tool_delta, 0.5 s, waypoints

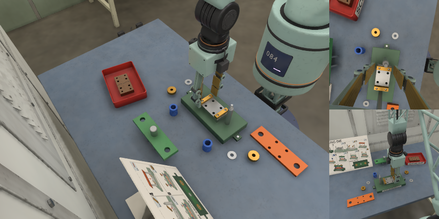R 112 715 574, 0 100 0, 81 0 58, 73. Base. Camera 790, -5 81 59, 100 6 0

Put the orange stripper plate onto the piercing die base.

R496501445 B500500500
